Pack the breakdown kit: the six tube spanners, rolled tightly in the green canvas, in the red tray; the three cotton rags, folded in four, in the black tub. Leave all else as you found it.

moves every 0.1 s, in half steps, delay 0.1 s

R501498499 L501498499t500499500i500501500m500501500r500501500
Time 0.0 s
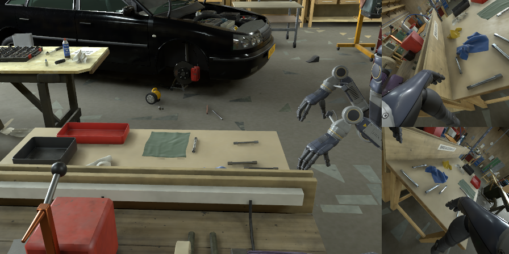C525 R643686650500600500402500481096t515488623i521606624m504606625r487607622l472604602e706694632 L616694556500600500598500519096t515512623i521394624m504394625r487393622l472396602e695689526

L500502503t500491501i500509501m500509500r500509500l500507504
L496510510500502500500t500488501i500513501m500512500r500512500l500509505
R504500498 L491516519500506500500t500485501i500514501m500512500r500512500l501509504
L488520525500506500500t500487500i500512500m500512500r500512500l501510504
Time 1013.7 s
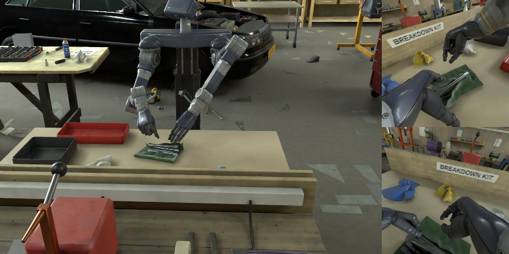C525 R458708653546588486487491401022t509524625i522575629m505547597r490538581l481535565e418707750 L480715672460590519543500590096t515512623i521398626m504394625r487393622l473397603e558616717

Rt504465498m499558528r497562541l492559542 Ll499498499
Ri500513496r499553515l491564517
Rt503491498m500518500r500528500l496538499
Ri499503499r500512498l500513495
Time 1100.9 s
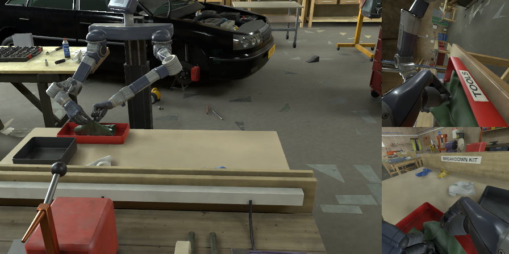C525 R365708702563574521532500405000t514541625i519554626m504551625r487547622l472549610e322691791 L368720718470572438595524481000t510457625i517450625m506455563r490457556l478458551e474653765

R501500499 L500512494494500497500
R501498499 L501512496494500497500
L501512496
L500510497499500499500
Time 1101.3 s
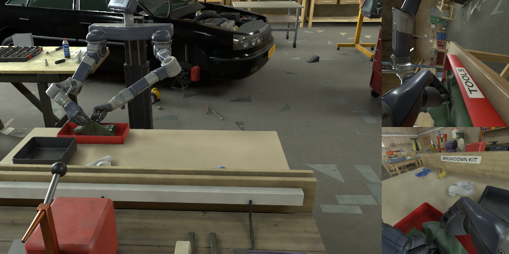C525 R365708701563574521532500405000t514541625i519554626m504551625r487547622l472549610e322691790 L367723717471571435596521480000t510457625i517450625m506455563r490457556l478458551e473655765

L500506500499500499500
hold
L501500501
hold
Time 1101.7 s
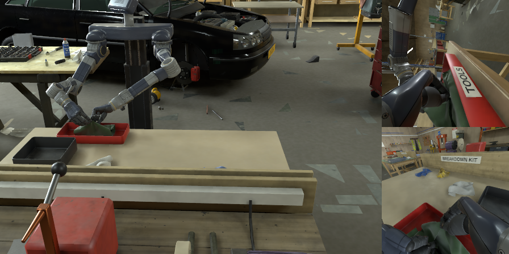C525 R365708702563574521532500405000t514541625i519554626m504551625r487547622l472549610e322691790 L367724716472570435596521480000t510457625i517450625m506455563r490457556l478458551e472656765

hold
hold
hold
L500498500t508473488i504525487m500500501r500500501l500500501
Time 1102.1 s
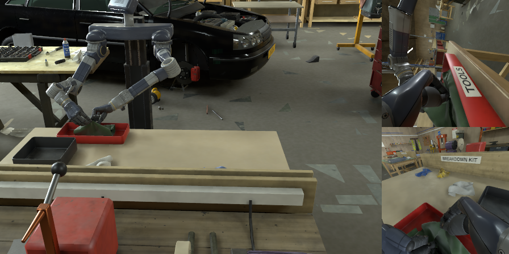C525 R365708701563574521532500405000t514541625i519554626m504551625r487547622l472549610e322691790 L367724716472570435596521480000t510457625i517450625m506455563r490457556l478458551e472656765

Lt506491496i501507496m500502504r501503503l501502503
L500498500t505510499i498490500m500501509r500502505l501502507
L500498500t506513500i498485500m500502508r500502508l501502507
Lt507513499i498484500m500500506
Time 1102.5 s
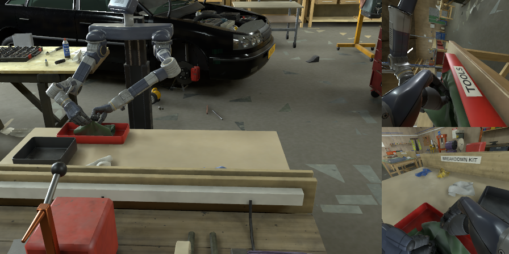C525 R365708701563574521532500405000t514541625i519554626m504551625r487547622l472549610e322691790 L367724716472570435596520480000t513464624i516443625m506457571r490460562l479461557e472656765

Lt502508500i498491500r500500504l500500502
L501496501t500502500i499498500m500499502l500500501
hold
L501498501
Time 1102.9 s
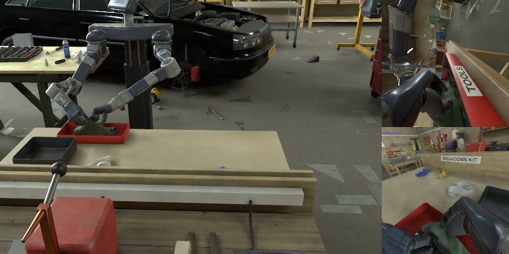C525 R365708701563574521532500405000t514541625i519554626m504551625r487547622l472549610e322691790 L367724716472570435596521480010t515471624i515434625m506457574r490460566l479461560e472656765

hold
hold
hold
L502492507501500499500
L503484511503500497500
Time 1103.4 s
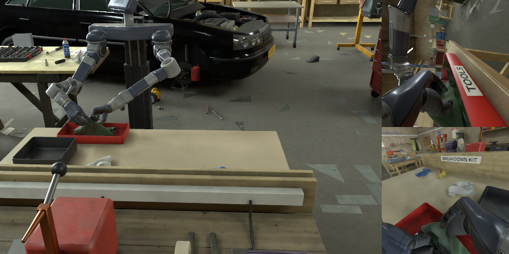C525 R365708701563574521532500405000t514541625i519554626m504551625r487547622l472549610e322691790 L367723716472571435596520480010t515471624i515435625m506456574r490460566l479461560e472655765

L505478513507500495500
L506476514508500494500
L508474515511502494500
L511474515514504494500
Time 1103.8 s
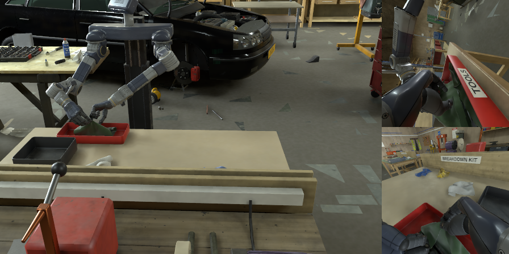C525 R365708701563574521532500405000t514541625i519554626m504551625r487547622l472549610e322691790 L369719719474576440597518481010t515471624i515435625m506456574r490460566l479461560e470643764

L512474514517504494500
L513474512517502494500
L513474512515502495500
L513476512515502495500
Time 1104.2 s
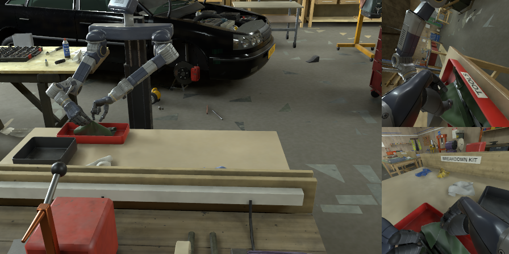C525 R365708701563574521532500405000t514541625i519554626m504551625r487547622l472549610e322691790 L371714722477584450597516481010t515471624i515435625m506456574r490460566l479461560e470634766

L513478512515502495500e506482505
L512480511513502495500
L510484509511502497500
L507488507508502497500
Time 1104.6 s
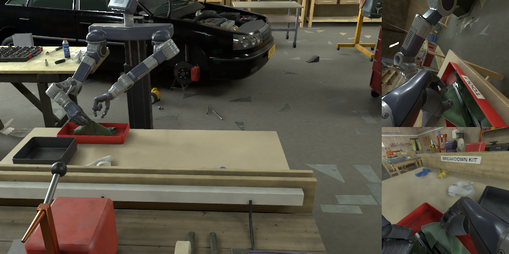C525 R365708701563574521532500405000t514541625i519554626m504551625r487547622l472549610e322691790 L374710724479589459597514481010t515471624i515435625m506456574r490460566l479461560e471630767

hold
hold
hold
hold
L499502501500494500500
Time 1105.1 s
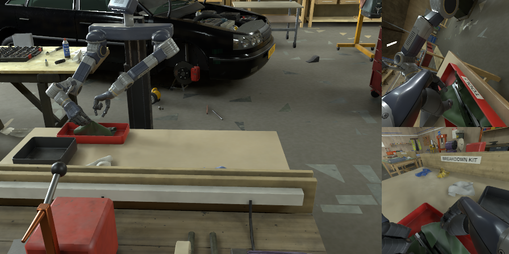C525 R365708701563574521532500405000t514541625i519554626m504551625r487547622l472549610e322691790 L374709724480590461597514481010t515471624i515435625m506456574r490460566l479461560e471629767

L494504503503490500500
L489506503506486500500
L489508503507482498500
L486510503508480497500
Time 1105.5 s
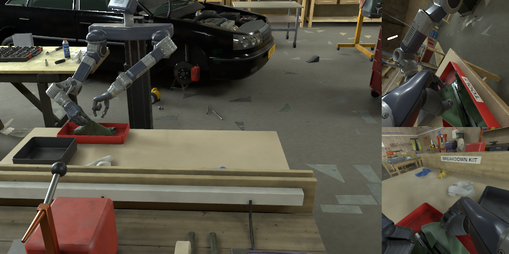C525 R365708701563574521532500405000t514541625i519554626m504551625r487547622l472549610e322691790 L372711724484591463599514492010t515471624i515435625m506456574r490460566l479461560e465625767

L486512503507482495500
L486510503506482497500
L487510505507480498500
L487510505507480498500
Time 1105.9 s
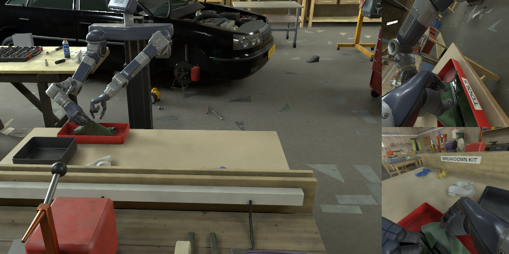C525 R365708701563574521532500405000t514541625i519554626m504551625r487547622l472549610e322691790 L369714725492594466599511507010t515471624i515435625m506456574r490460566l479461560e454620769

L489508503507482498500
L490508502506484497500
L493508502504486498500e463496507
L492508503504486498500e479504502
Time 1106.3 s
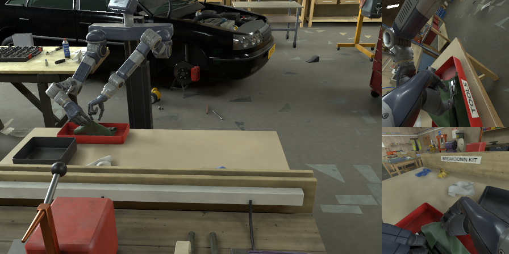C525 R365708701563574521532500405000t514541625i519554626m504551625r487547622l472549610e322691790 L367716725497595470598509520010t515471624i515435625m506456574r490460566l479461560e445617771

L492510503506486497500e483512498
L490514502507484498500e481516496
L492520500508486500500e487522493
L493522502510488501500e490528491
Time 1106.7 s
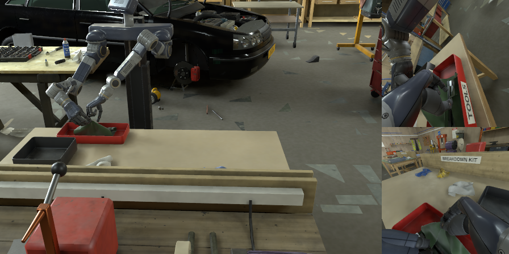C525 R365708701563574521532500405000t514541625i519554626m504551625r487547622l472549610e322691790 L365720725501597475595507530010t515471624i515435625m506456574r490460566l479461560e441619771

L493524502510490501500e493528490
L494522503508492500500e494526492
L497516503506494500500
L499508501503496500500
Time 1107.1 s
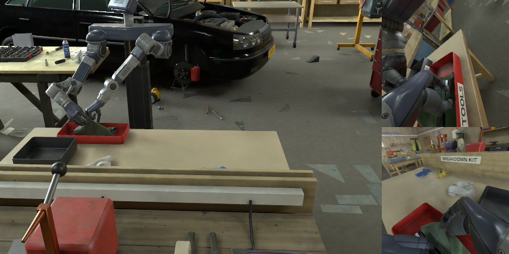C525 R365708701563574521532500405000t514541625i519554626m504551625r487547622l472549610e322691790 L363725725503598482593504536010t515471624i515435625m506456574r490460566l479461560e439624769

hold
L502500504
L503500503500500500500
hold
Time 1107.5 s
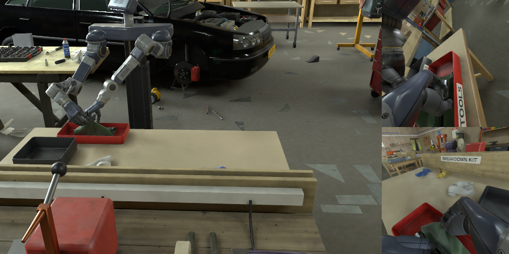C525 R365708701563574521532500405000t514541625i519554626m504551625r487547622l472549610e322691790 L363726725503598482593504537010t515471624i515435625m506456574r490460566l479461560e438624769

hold
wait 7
Lt500495500i501503500
hold
Li500503500
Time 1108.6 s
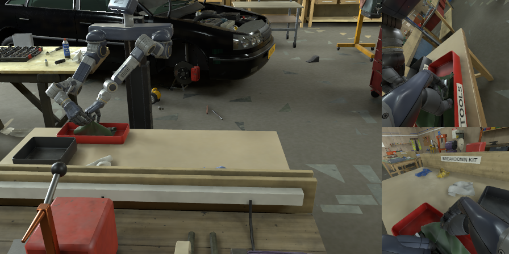C525 R365708701563574521532500405000t514541625i519554626m504551625r487547622l472549610e322691790 L363726725503598482593504537006t515468624i516437625m506456574r490460566l479461560e438624769

Lt500496500i500503500
Li500503500
Lt499497500i500504500
Lt499496500i500504500
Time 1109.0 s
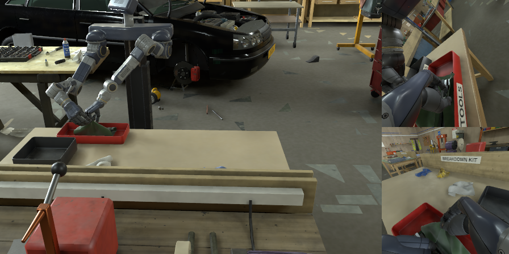C525 R365708701563574521532500405000t514541625i519554626m504551625r487547622l472549610e322691790 L363726725503598482593504537000t515464624i516440625m506456574r490460566l479461560e438624769

Lt500496500
Lt500496500i500504500
Lt500496500i500504500
Lt500496500i500504500
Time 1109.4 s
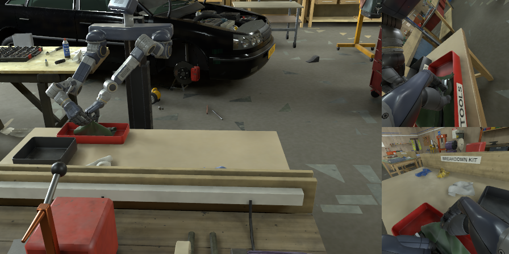C525 R365708701563574521532500405000t514541625i519554626m504551625r487547622l472549610e322691790 L363726725503598482593504537000t515460625i516444626m506456574r490460566l479461560e438624769

Lt500494500i501506500
Li501507499
Lt500493499i501508498
Lt501488496i502513496m500500499
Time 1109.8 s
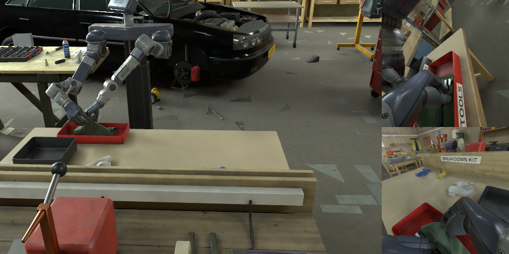C525 R365708701563574521532500405000t514541625i519554626m504551625r487547622l472549610e322691790 L363726725503598482593504537000t515460626i516444627m506456574r490460566l479461560e438624769

Lt503474490i505525489m500500497r500500498l500500497
Lt504463483i507536482r500500497l501500497
Lt504462483i507536481m500500497r500500497
Lm500500497r500500497l501499498
Lm500500497r500500497l501500498
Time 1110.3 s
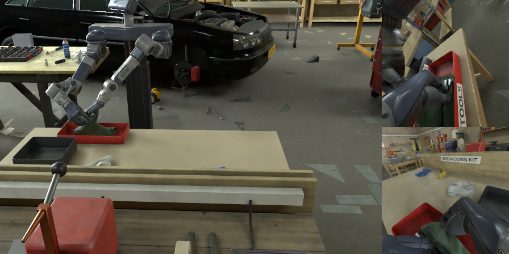C525 R365708701563574521532500405000t514541625i519554626m504551625r487547622l472549610e322691790 L363726725503598482593504537000t515459626i516446626m506456571r490460563l479461557e438624769

Lm500500497l500500498
Li507536481m500500497r500500497l500500498
Lm500500497l500500498
Lm500500497r500499497l500499498
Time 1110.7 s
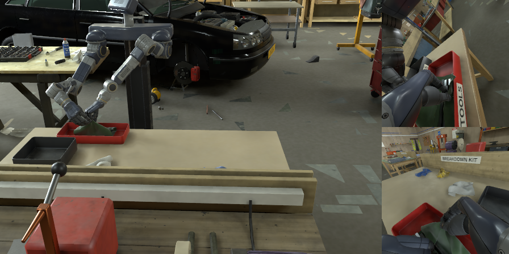C525 R365708701563574521532500405000t514541625i519554626m504551625r487547622l472549610e322691790 L363726725503598482593504537000t515459626i516445626m506456566r490460559l479460554e438624769

Lm500500497l500499498
Lm500499498
Lm500499498r500499499l500499499
hold
Lr499499499
Lr499499499
Lr500498499
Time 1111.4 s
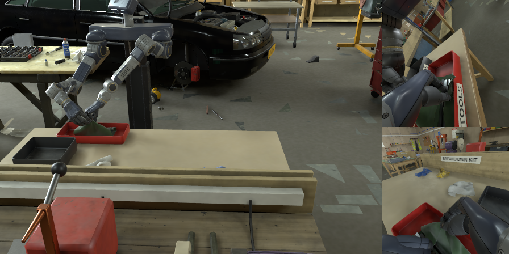C525 R365708701563574521532500405000t514541625i519554626m504551625r487547622l472549610e322691790 L363726725503598482593504537000t515459626i516445626m506455563r490457556l478459551e438624769

hold
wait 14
R502496504 L502496504499504501500
R502496507 L502492507497508503500
R503494511 L506490508496512504500
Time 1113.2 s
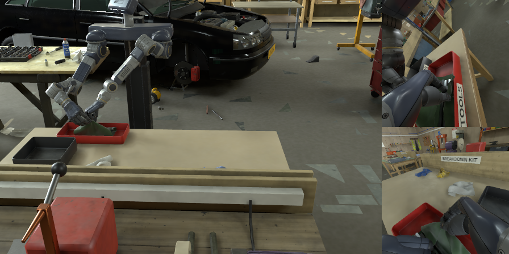C525 R365708702563574521532500405000t514541625i519554626m504551625r487547622l472549610e322691790 L363725725502598482594505535000t515459626i516445626m506455563r490457556l478459551e440624769

R503492514 L505490510495514506500
R503492514 L506490508493516507500
R502492513501500499500 L505488510493516507500
R502494513 L506488508495516506500
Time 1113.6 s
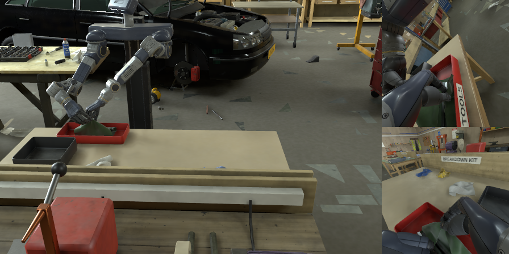C525 R365707704563574521532500405000t514541625i519554626m504551625r487547622l472549610e321693792 L364723727495597478596510524000t515459626i516446626m506455562r490457556l478459551e449628766

R503492514e492500506 L505488510495516506500
R503492514 L505490510495514506500
R501492514 L505488510493514507500
R502494515 L505490513493514507500
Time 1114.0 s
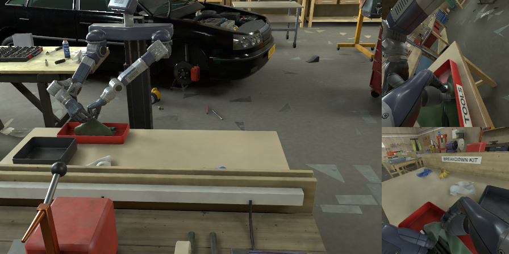C525 R365706706564574521532500405000t514541625i519554626m504551625r487547622l472549610e320694794 L364721728489596474598515513000t515459626i516446626m506455562r490457556l478459551e458633764

R504492517 L505490513493512507500
R504492517 L505488513495510509500
R502492518 L504488517495508509500
R502494521 L505488518493508507500
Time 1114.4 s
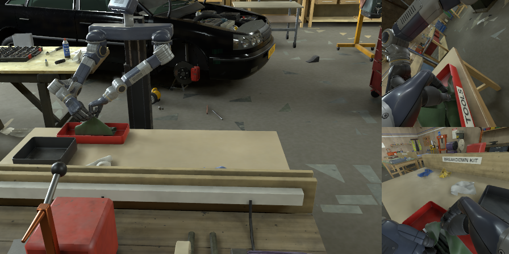C525 R365705710564574521531500405000t514541625i519554626m504551625r487547622l472549610e319696796 L364718730480594471598521503000t515459626i516446626m506455562r490457556l478459551e465638764

R502496521 L505490518493508507500
R504496520 L505490518495508509500
R502494518 L505490518493508510500
R502494518 L506490517493508510500
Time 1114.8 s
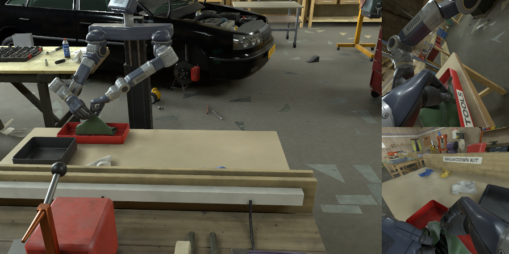C525 R366704713564574521531500405000t514541625i519554626m504551625r487547622l472549610e319698799 L365716733473591468596527496000t514459626i516446626m506455562r490457556l478459551e472643765

R504494520 L505488515493508507500
R504494520 L504490517495508506500
R501494517 L504490517496508507500
R502496513 L503492514496506507500
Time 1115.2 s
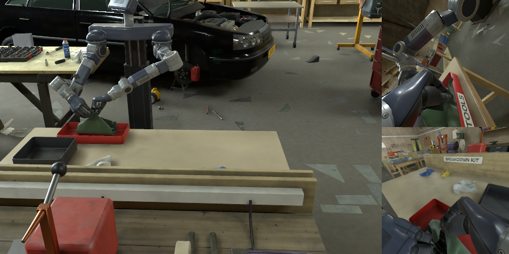C525 R366703717564574521532500405000t514541625i519554626m504551625r487547622l472549610e319700801 L365715736466588465594532489000t514459626i516446626m506455562r490457556l478459551e478650766

R503496508 L503494508496504504500
hold
hold
R500498503
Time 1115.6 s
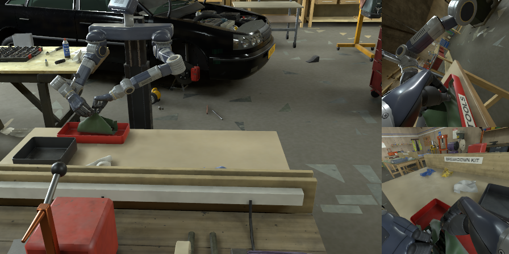C525 R366703718564574521532500405000t514541625i519554626m504551625r487547622l472549610e319700801 L366714737463586464593534486000t514459626i516446626m506455562r490457556l478459551e480652767

hold
hold
hold
hold
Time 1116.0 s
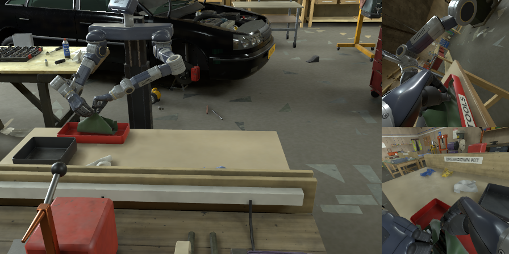C525 R366703718564574521532500405000t514541625i519554626m504551625r487547622l472549610e319700801 L365714737463586465593534486000t514459626i516446626m506455562r490457556l478459551e480652767

hold
hold
hold
hold
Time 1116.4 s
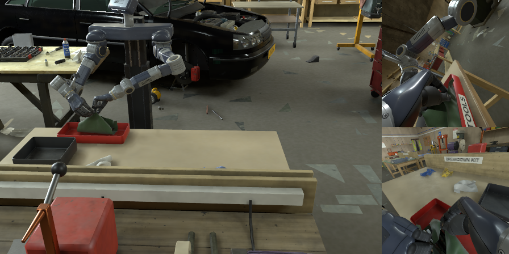C525 R366703718564574521532500405000t514541625i519554626m504551625r487547622l472549610e319700801 L365714737463586465593534486000t514459626i516446626m506455562r490457556l478459551e480652767

hold
R500498500 L500498506497498500500
R501500496 L499500504496496499500
R500502492 L499502504493494499500
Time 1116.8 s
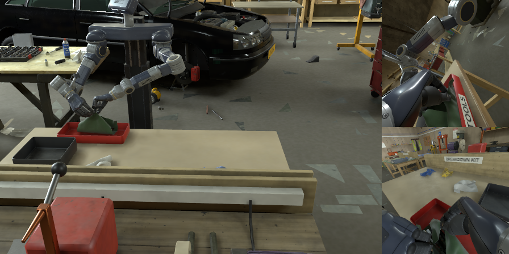C525 R366703718564574522532500405000t514541625i519554626m504551625r487547622l472549610e319700801 L365714737463586463593534487000t514459626i516446626m506455562r490457556l478459551e478648766

R500504489 L500500503492492500500
R501504487 L499500504492490500500
R502504489499500501500 L499500501492490500500
R500504489 L499500499492490500500
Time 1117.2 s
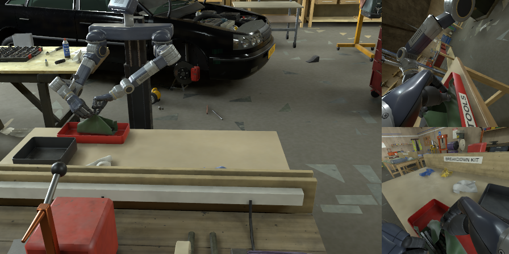C525 R366704715564574522532500405000t514541625i519554626m504551625r487547622l472549610e319698799 L365714737466583456594533491000t514459626i516446626m506455562r490457556l478459551e467631766

R500504489 L501500499493490499500
R501506487 L501500499493490499500
R502506486 L501500499496490499500
R501506484 L500500500496490499500e475488504
